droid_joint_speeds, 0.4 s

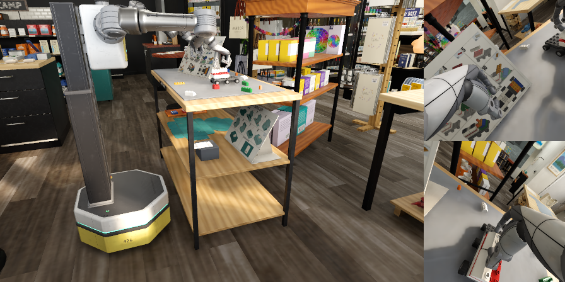R joints 85 30 -87 100 47 -75 98, 690 54 948, 2 3 -100, 100 0 2, 25, tips 15 21 123, 17 77 124, 7 49 68, -12 47 61. L joints 89 87 -103 128 50 -49 79, 611 343 991, 0 0 -100, -100 -1 0, 5, tips 17 -35 122, 18 -66 124, 7 -47 80, -11 -43 72. Torso joints 700. Base. Camera 85 -1538 1167, 29 88 -38, 95 -32 -2

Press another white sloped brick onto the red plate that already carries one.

[-0.01, -0.01, -0.01, -0.02, -0.01, 0.01, 0.00, 0.91, 0.000, -0.002, 0.002, 0.000, 0.000, 0.000, 0.000, 0.000, 0.000, 0.000, 0.000, 0.000, 0.00, 0.00, 0.00, 0.00, 0.00, 0.00, 0.00, 0.95, 0.000, 0.000, 0.000, 0.000, 0.000, 0.000, 0.000, 0.000, 0.000, 0.000, 0.000, 0.000, 0.000, 0.000, 0.000, 0.000]
